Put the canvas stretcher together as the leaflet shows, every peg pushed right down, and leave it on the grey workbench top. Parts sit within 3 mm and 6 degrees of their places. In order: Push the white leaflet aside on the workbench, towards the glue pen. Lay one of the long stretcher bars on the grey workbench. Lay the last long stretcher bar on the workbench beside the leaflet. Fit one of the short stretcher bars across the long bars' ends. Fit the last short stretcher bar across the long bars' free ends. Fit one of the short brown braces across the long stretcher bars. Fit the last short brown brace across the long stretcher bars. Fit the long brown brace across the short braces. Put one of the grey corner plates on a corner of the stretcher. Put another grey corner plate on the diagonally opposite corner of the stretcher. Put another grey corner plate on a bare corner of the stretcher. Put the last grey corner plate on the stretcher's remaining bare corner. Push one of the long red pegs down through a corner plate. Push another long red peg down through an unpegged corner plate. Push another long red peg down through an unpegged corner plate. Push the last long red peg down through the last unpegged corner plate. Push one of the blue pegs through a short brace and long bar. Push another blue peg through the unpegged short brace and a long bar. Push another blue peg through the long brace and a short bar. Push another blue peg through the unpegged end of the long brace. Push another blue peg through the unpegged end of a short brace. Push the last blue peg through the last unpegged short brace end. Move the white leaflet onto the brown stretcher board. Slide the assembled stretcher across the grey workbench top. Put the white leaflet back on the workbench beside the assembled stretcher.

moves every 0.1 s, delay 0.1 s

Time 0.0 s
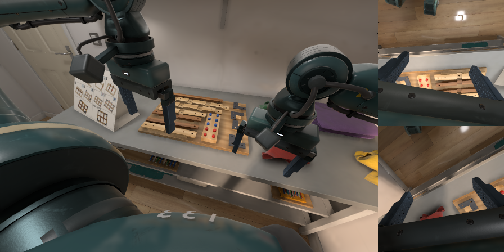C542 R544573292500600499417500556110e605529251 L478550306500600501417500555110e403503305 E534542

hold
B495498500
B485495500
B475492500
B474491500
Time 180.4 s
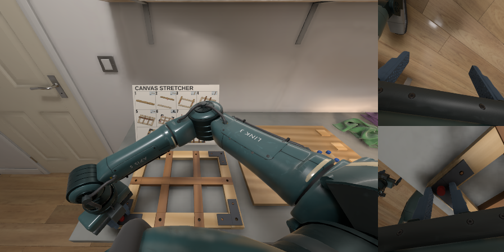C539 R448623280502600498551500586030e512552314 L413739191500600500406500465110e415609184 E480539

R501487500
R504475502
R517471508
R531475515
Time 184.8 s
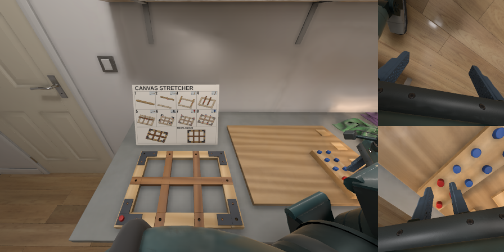C539 R646611309500600500551500586030e628546237 L413739191500600500406500465110e415609184 E480539

R500507500
R500514500
R500517500
R500516500
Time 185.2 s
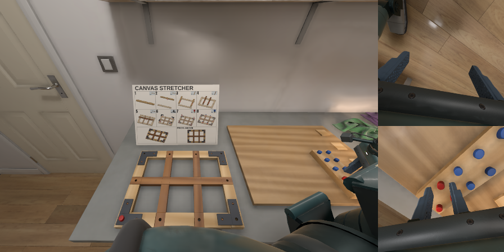C539 R646614309500600500551500586030e628546237 L413739191500600500406500465110e415609184 E480539

R500510500
hold
hold
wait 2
R500500499500500500470
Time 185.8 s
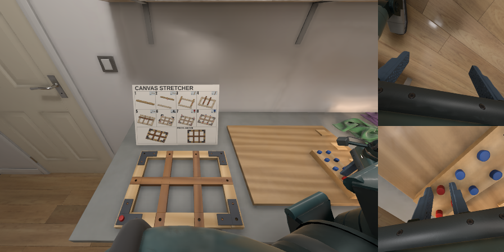C539 R646618309500600500551500586030e628547238 L413739191500600500406500465110e415609184 E480539

hold
R500500500
hold
hold
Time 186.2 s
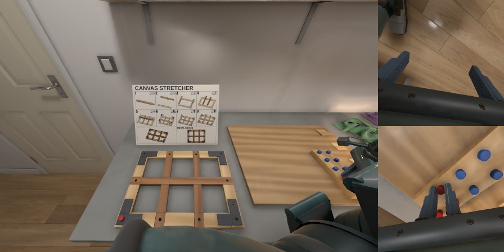C539 R646618309500600500551500586014e628547238 L413739191500600500406500465110e415609184 E480539

hold
R500498500
R500488500e500500499
R497477500e500499498
R482474503e500498498
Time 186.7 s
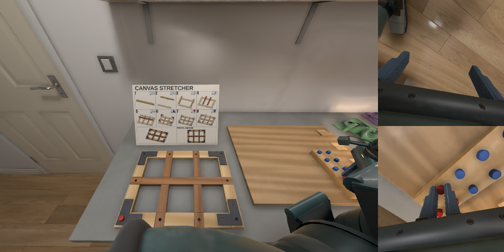C539 R646616309500600500551500586014e628547237 L413739191500600500406500465110e415609184 E480539

R464479506e500498499
R453487508e500500502
R449494509e501500507
R448499510e502498511
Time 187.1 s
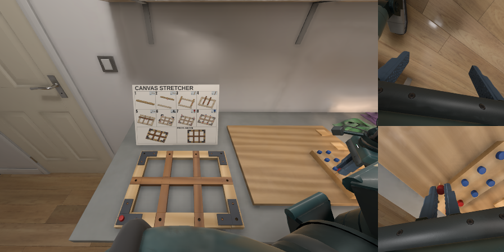C539 R633607311501600500551500586014e628546237 L413739191500600500406500465110e415609184 E480539

R447500509e502498515
R448500509e501500521
R448500509e501500525
R448500509e500499529
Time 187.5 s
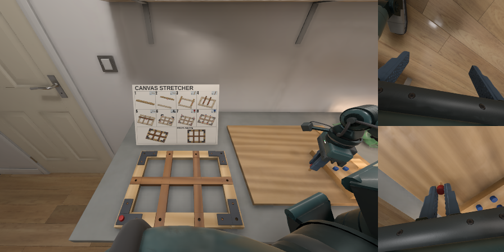C539 R611607315501600499551500586014e629546243 L413739191500600500406500465110e415609184 E480539

R448500509
R448500509
R448500509
R448500509
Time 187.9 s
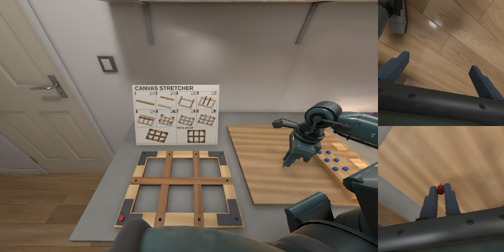C539 R588607319501600499551500586014e629544257 L413739191500600500406500465110e415609184 E480539

R448500510
R448500509
R447500509
R447500509
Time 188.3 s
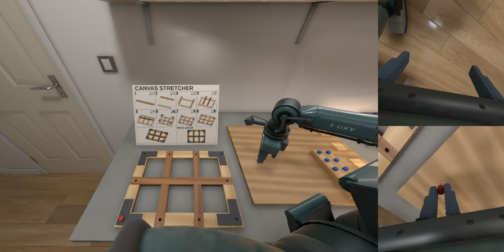C539 R566607323501600499551500586014e624543277 L413739191500600500406500465110e415609184 E480539

R448500510e470496548
R448500509500500501500e466494544
R448500509e463494542
R448500509e460496539
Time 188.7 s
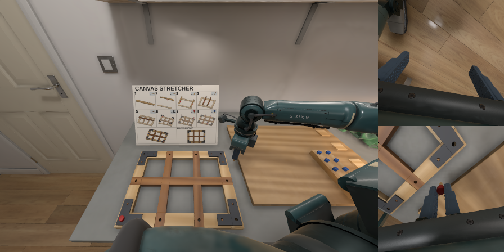C539 R543607327501600499551501586014e611541299 L413739191500600500406500465110e415609185 E480539

R448500509
R448499510
R447500509
R448500509
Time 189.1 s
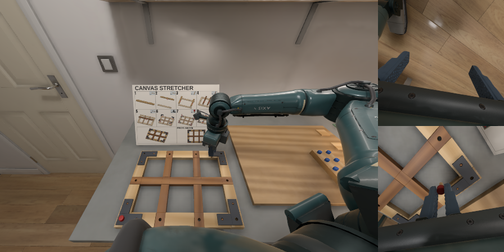C539 R521607331501600499551501586014e592540315 L413739191500600500406500465110e415609184 E480539

R448500509
R448500510
R448500509e450499512
R449500509e450498508
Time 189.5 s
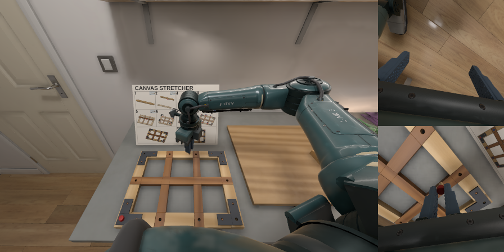C539 R498607336501600499551501586014e571540324 L413739191500600500406500465110e415609184 E480539

R449500509
R448500509
R448500509
R447502510
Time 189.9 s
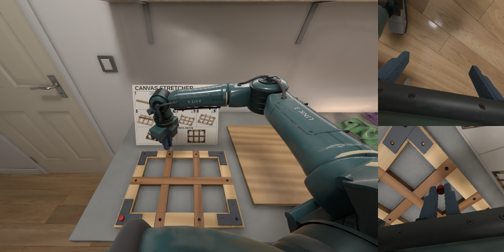C539 R476607340501600499551501586014e548541326 L413739191500600500406500465110e415609184 E480539

R449504510
R455510508
R463515507
R478519505
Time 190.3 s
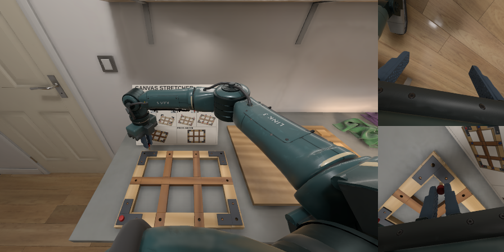C539 R454609344501600499551501586014e525544321 L413739191500600500406500465110e415609184 E480539

R492520503
R499513502
hold
R501500500
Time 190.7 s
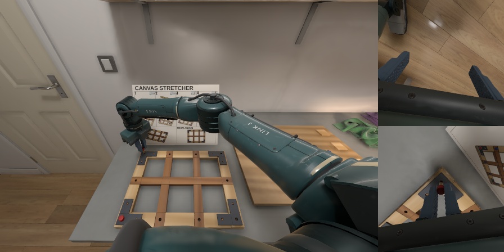C539 R448616345500600499551501586014e517549317 L413739191500600500406500465110e415609184 E480539

hold
hold
R500502500
R500503500
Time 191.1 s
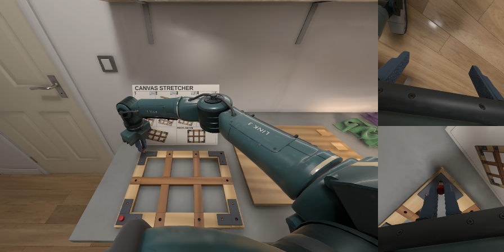C539 R448616345500600499551500586014e517549318 L413739191500600500406500465110e415609184 E480539

R500504500
R500505500
R500507500
R500509500
